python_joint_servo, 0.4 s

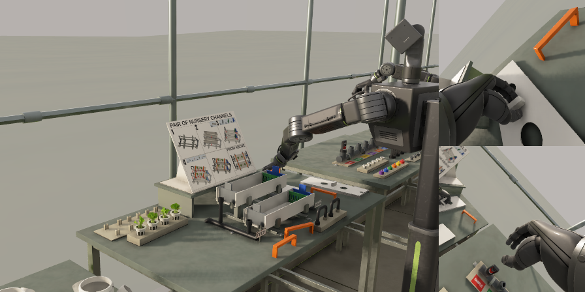R joints 113 82 -99 104 95 -57 2, 523 -381 1222, 13 5 -99, 93 34 14, 20, tips 12 23 105, 20 56 105, 5 56 105, -8 34 55, -18 33 49. L joints 69 12 -110 52 42 -48 88, 646 101 846, 0 0 -100, -97 -26 0, 21, tips 13 -23 104, 20 -56 105, 5 -56 105, -9 -33 56, -18 -33 50. Torso joints 837. Base. Camera -839 1624 1545, 75 -61 -24, -63 -78 2
right.servo_j([1.972, 1.437, -1.732, 1.808, 1.657, -1.000, 0.034])
right.gripper.move(0.020)
right.move_thumb(0.012, 0.023, 0.105)
right.move_index(0.020, 0.056, 0.105)
right.move_middle(0.005, 0.056, 0.105)
right.move_ring(-0.008, 0.034, 0.055)
right.move_little(-0.018, 0.033, 0.049)
left.servo_j([1.199, 0.203, -1.913, 0.914, 0.729, -0.837, 1.543])
left.gripper.move(0.021)
left.move_thumb(0.013, -0.023, 0.104)
left.move_index(0.020, -0.056, 0.105)
left.move_middle(0.005, -0.056, 0.105)
left.move_ring(-0.009, -0.033, 0.056)
left.move_little(-0.018, -0.033, 0.050)
torso.move(0.837)
base.move(0.000, 0.000, 0.000)

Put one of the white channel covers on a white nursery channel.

right.gripper.move(0.019)
right.move_thumb(0.012, 0.024, 0.105)
right.move_middle(0.006, 0.056, 0.105)
right.move_ring(-0.009, 0.034, 0.055)
right.move_little(-0.018, 0.033, 0.050)
left.gripper.move(0.008)
left.move_thumb(0.013, -0.029, 0.104)
left.move_index(0.020, -0.050, 0.105)
left.move_middle(0.005, -0.048, 0.105)
left.move_little(-0.018, -0.032, 0.050)
